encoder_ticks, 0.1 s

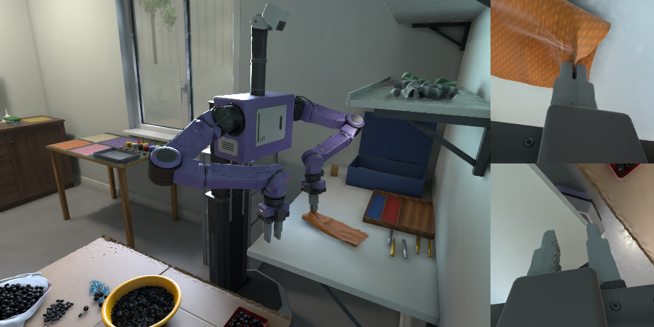R joints 34 74 120 134 -86 -99 106, 343 -255 92, 1 0 -100, -32 -95 0, 30. L joints 75 42 66 133 -104 -89 31, 305 98 54, 15 -2 -99, -99 9 -15, 2. Torso joints 819. Base. Camera 842 -967 651, -62 71 -33, 75 67 2
2440,2891,3418,3568,1065,922,3255,30,2906,2526,2805,3563,862,1032,2406,2,819,0,0,2048

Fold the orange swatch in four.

2439,2891,3417,3568,1064,923,3255,30,2881,2521,2794,3536,848,1063,2371,0,820,0,0,2048
